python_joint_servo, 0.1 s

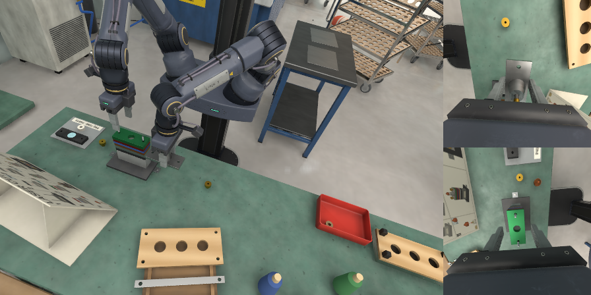R joints -8 36 5 85 -25 66 -67, 522 -157 1000, 0 0 -100, -100 0 0, 60. L joints -14 56 14 67 -32 70 -52, 565 24 956, 0 0 -100, 100 0 0, 50. Torso joints 535. Base. Camera 1032 253 1576, -68 -10 -73, -31 94 16
right.servo_j([-0.142, 0.629, 0.079, 1.478, -0.434, 1.148, -1.163])
right.gripper.move(0.060)
left.servo_j([-0.248, 0.972, 0.245, 1.175, -0.561, 1.219, -0.916])
left.gripper.move(0.050)
torso.move(0.535)
base.move(0.000, 0.000, 0.000)

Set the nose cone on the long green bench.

right.servo_j([-0.156, 0.694, 0.073, 1.496, -0.449, 1.073, -1.119])
left.servo_j([-0.183, 1.008, 0.224, 1.211, -0.583, 1.132, -0.957])
left.gripper.move(0.040)
